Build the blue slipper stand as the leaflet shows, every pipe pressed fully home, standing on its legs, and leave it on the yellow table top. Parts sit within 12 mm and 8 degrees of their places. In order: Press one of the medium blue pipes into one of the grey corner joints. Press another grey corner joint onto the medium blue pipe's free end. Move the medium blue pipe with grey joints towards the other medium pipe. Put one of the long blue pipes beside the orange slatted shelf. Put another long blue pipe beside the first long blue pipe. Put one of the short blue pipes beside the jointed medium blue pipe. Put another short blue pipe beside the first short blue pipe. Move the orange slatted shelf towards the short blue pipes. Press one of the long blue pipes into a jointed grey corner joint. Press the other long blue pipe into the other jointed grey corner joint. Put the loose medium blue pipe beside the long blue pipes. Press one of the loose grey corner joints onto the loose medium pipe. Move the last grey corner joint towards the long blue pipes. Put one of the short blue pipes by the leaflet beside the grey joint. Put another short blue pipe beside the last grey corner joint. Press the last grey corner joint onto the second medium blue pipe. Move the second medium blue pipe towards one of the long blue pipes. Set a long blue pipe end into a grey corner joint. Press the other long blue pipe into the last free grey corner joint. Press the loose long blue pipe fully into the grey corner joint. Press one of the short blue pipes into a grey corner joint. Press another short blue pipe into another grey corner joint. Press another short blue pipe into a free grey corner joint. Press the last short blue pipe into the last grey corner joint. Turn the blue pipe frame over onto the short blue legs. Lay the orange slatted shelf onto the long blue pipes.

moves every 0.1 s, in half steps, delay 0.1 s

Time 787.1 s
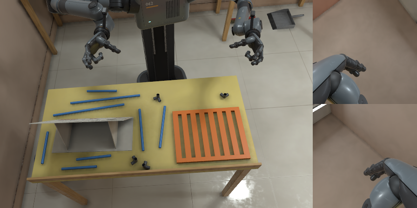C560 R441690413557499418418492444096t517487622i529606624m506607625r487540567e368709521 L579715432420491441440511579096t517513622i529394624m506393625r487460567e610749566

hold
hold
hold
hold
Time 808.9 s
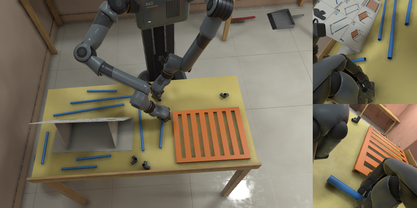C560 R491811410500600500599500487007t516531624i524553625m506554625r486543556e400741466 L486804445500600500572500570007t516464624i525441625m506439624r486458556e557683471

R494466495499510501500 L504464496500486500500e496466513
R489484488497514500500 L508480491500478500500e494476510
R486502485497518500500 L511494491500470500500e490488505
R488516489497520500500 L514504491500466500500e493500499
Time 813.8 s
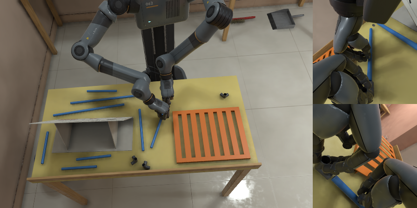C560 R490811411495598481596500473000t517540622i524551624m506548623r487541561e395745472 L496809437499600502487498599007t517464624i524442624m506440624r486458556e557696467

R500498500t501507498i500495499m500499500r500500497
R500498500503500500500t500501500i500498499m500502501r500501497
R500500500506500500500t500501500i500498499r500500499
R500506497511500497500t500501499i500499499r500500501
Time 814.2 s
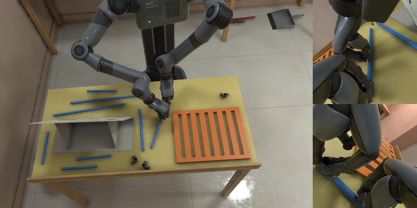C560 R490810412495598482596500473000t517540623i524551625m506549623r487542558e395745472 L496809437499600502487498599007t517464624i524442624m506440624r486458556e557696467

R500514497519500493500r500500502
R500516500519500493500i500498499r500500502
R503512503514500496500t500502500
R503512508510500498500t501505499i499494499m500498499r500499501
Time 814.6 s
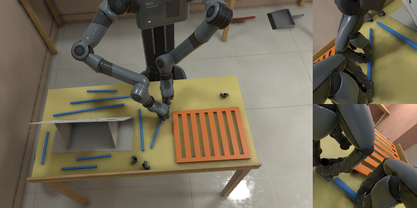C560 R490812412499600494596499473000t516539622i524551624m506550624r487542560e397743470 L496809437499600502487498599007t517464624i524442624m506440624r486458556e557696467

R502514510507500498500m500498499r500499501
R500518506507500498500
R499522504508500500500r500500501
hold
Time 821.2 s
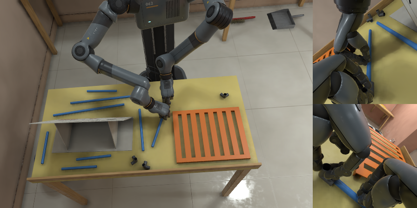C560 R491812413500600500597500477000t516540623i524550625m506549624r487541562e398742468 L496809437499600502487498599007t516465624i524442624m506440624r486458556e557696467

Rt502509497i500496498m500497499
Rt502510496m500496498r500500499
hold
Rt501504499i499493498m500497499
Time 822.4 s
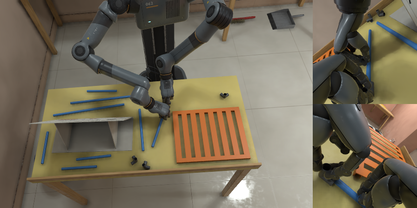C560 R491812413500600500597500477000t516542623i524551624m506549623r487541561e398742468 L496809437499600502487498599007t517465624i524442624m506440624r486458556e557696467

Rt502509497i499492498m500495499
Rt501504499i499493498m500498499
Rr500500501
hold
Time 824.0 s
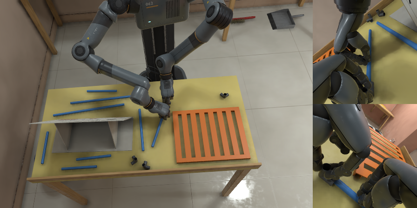C560 R491812413500600500597500477000t516541622i524550624m506548623r487541560e398742468 L496809437499600502487498599007t516464624i524442624m506440624r486458556e557696467

Rt503517494m500494497r500501498
Rt503512496i499490497m500495498
Rt502510496i500494498m500496498
Rt502505498i499493497m500497499r500500501
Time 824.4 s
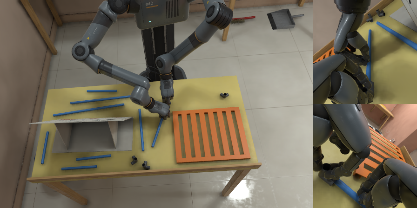C560 R491812413500600500597500477000t516542623i524550625m506549623r487542558e398742468 L496809437499600502487498599007t516464624i524442624m506440624r486458556e557696467

Rt501503499i500498499m500499500r500499502
Rt502505499r500499503
Rt502507498i500500499r500499503
hold
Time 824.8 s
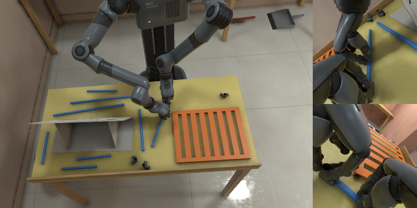C560 R491812413500600500597500477000t516539623i524548624m506548624r487541561e398742468 L496809437499600502487498599007t516464624i524442624m506440624r486458556e557696467

Rm500499499
Rt502508498i500499499
Rt502509497i500498499m500498499r500500499
Rt502510497m500498499
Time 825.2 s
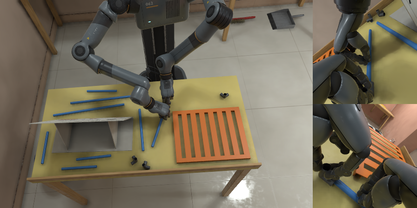C560 R491812413500600500597500477000t516540623i524548624m506549624r487541562e398742468 L496809437499600502487498599007t516464624i524442624m506440624r486458556e557696467

Ri500497498
Rt503511496m500497498r500500499
Ri500497498
Rt503513496i500496498m500496498r500501499
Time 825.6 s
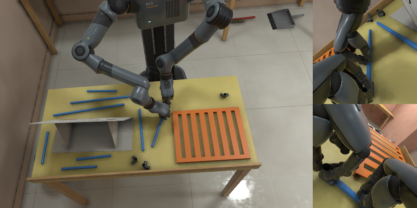C560 R491812413500600500597500477000t515540623i524548624m506548623r487541560e398742468 L496809437499600502487498599007t516464624i524442624m506440624r486458556e557696467

Rt503515494i500495497m500496497r500501498
Rt503516494i500495497m500495497
Rt503514495m500496498
Rt503516494i500494497m500495498r500500499
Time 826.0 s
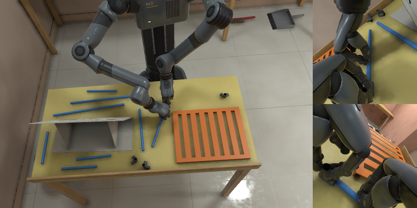C560 R491812413500600500597500477000t515541623i524548624m506548623r487542559e398742468 L496809437499600502487498599007t516464624i524442624m506440624r486458556e557696467

Rt503515494
Rt503514495i500495498
Rm500496497
hold
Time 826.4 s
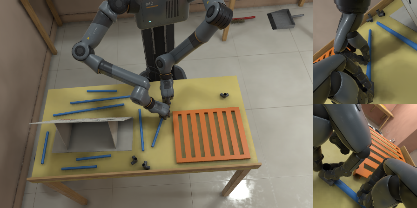C560 R491812413500600500597500477000t515541623i524548624m506548623r487542558e398742468 L496809437499600502487498599007t516464624i524442624m506440624r486458556e557696467

Rm500496498
Rt503515494i500495497m500495498
Ri500495497
Rt503514495m500496498
hold
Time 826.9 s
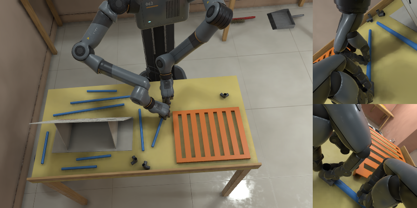C560 R491812413500600500597500477000t515541623i524548624m506548623r487542558e398742468 L496809437499600502487498599007t516464624i524442624m506440624r486458556e557696467

hold
Ri500496497
hold
Ri500494497
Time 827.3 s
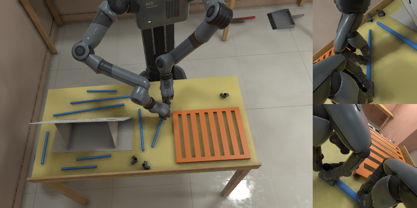C560 R491812413500600500597500477000t515541623i524549624m506548623r487542558e398742468 L496809437499600502487498599007t516464624i524442624m506440624r486458556e557696467

Ri499490496m500494497
Rt502507498i499492498m500496499
Rt502504499i499494499m500498500r500500502
Rm500498499r500499503
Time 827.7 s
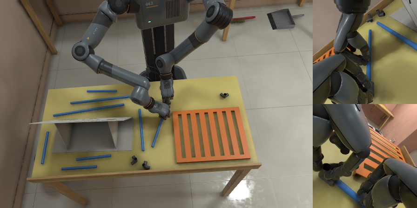C560 R491812413500600500597500477000t516541623i524550625m506548624r487542558e398742468 L496809437499600502487498599007t516464624i524442624m506440624r486458556e557696467

hold
Rm500499499r500499502
R500496500t501499499i501506501m500506500r500499502
R500486500t501489500i501515501m500515501r500499504
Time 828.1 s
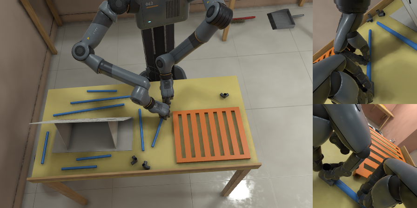C560 R491812413500600500597500477000t516540623i524549624m506549624r487541561e398742468 L496809437499600502487498599007t516464624i524442624m506440624r486458556e557696467

R501472499t501483500i502523500m500520502r500500505
R501462499t501484501m500517501r500500504
R498460496500504500500t500490500m500511500
R497466492500508500500t500501500i500499500m500500499
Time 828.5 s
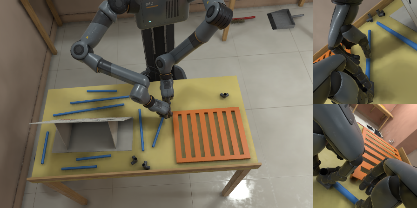C560 R491805413500600500597500477029t517524624i526570625m506569625r487540566e396739468 L496809437499600502487498599007t516464624i524442624m506440624r486458556e557696467

R496478486500510500500t500501500i500499500m500499500
R498492485500512500500m500499500
R499500486500512500500
R498504490500508500500
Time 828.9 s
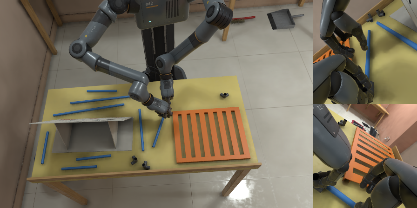C560 R491801410500600500595500469029t517524624i526569624m506569625r487540567e396739468 L496809437499600502487498599007t516464624i524442624m506440624r486458556e557696467

hold
R499502499500502500500
hold
hold
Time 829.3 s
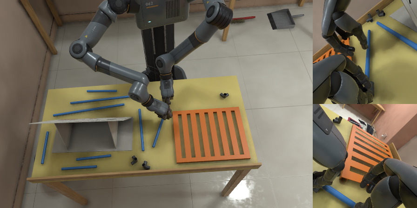C560 R490802409500600500594500466029t517524624i526570624m506570625r487540567e396739468 L496809437499600502487498599007t516464624i524442624m506440624r486458556e557696467

hold
hold
hold
hold
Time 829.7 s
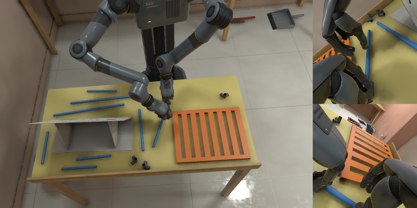C560 R490802409500600500594500466029t517524624i526570624m506570625r487540567e396739468 L496809437499600502487498599007t516464624i524442624m506440624r486458556e557696467

hold
hold
hold
hold
hold
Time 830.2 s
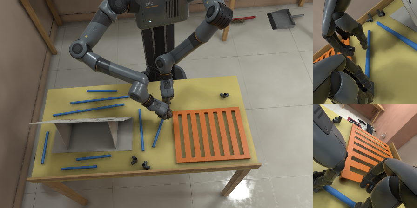C560 R490802409500600500594500466029t517524624i526570624m506570625r487540567e396739468 L496809437499600502487498599007t516464624i524442624m506440624r486458556e557696467

hold
R501506501
R502514504500498500500
R499526507
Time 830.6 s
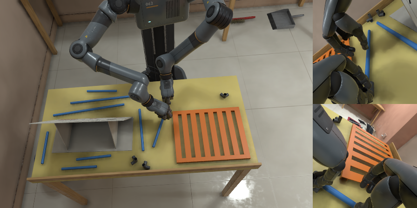C560 R490803410500600500594500467029t517524624i526570624m506570625r487540567e396740468 L496809437499600502487498599007t516464624i524442624m506440624r486458556e557696467

R499532507500498500500
R500536506500498500500
R502536504500498500500
R499534501
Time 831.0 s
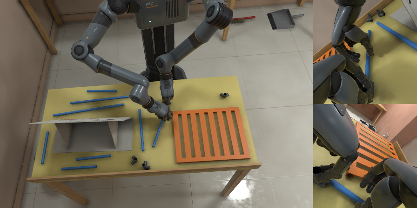C560 R490811411500600500595500468029t517524624i526570624m506570625r487540567e397743469 L496809437499600502487498599007t516464624i524442624m506440624r486458556e557696467

R500526500
R500518500
R500510500
R500508500
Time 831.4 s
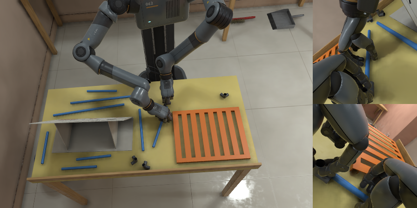C560 R490814411500600500595500468030t517524624i526570624m506570625r487540567e398745469 L496809437499600502487498599007t516464624i524442624m506440624r486458556e557696467

hold
L500502497
Rt500505500i500496500m500495500
hold
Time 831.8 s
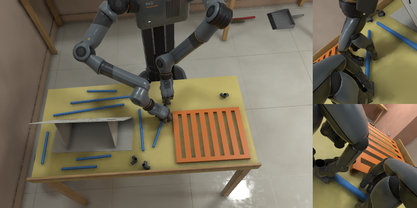C560 R490814411500600500595500468029t517524624i526569624m506569625r487540567e398745469 L496809437499600502487498599007t516464624i524442624m506439624r486458556e557696467

Rt500505500i500496500m500495500
Rt500506500i500496500m500495500
Rt500507499i500496500m500495500
Rt500508499i500496500m500495500
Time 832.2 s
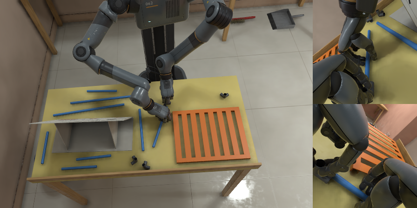C560 R490814411499600500595501468021t517525624i525564625m506562625r487540567e398745469 L495809437499600502487498599007t516464624i524442624m506439624r486458556e556696467

Rt500508499i500495500m500495500
Rt500507500i500495500m500495500
Rt500507500i500495500m500495500
Rt500508499i500495500m500494500 Lt504482493m500508497
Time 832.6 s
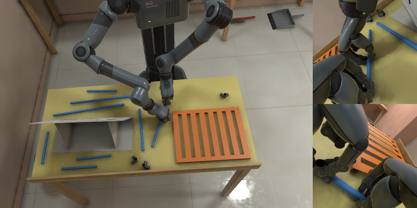C560 R490814411500600500595500468012t517528625i524558625m506556625r487540567e398745469 L495809437499600502487498599007t516464624i524442624m506439624r486458556e556696467

Rt500510499i500495500m500497500
Rt500506499i500495500m500500499
Rt501512497i500498499m500495497r500500499
Rt502520494i500495497m500491496r500500497
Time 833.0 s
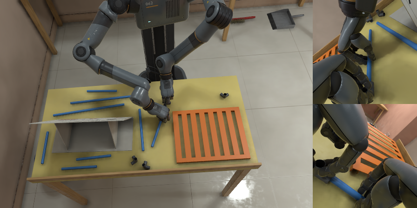C560 R490814411500600500595500468009t516529625i524554625m506555625r487540567e398745469 L496809437499600502487498599007t517465624i524442624m506440624r486458556e557696467

Rt503526491i499492496m500489495
Rr500500497
Ri499491497m500489495r500500497
Rr500500497
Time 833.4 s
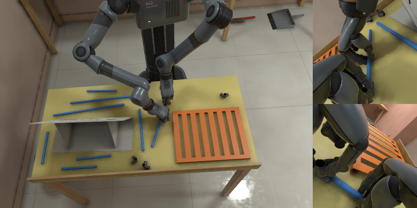C560 R490814411500600500595500469007t516531624i524554624m506554625r487540563e398745469 L495809437499600502487498599007t517465624i524442624m506440624r486458556e557696467

Rr500500497
hold
Rm500489494r500501497
hold
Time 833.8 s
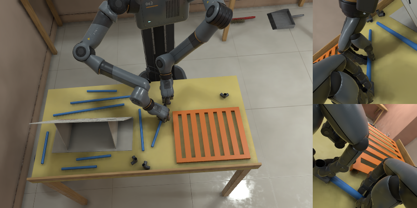C560 R490814411500600500595500469007t516531624i524554625m506554625r487541559e398745469 L495809437499600502487498599007t517465624i524442624m506440624r486458556e557696467

hold
Rr500501498
hold
hold
hold
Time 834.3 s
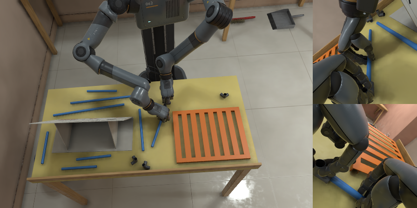C560 R490814411500600500595500469007t516531624i524554625m506554625r487542556e398745469 L496809437499600502487498599007t517465624i524442624m506440624r486458556e557696467

hold
Lt502482494
hold
hold
hold
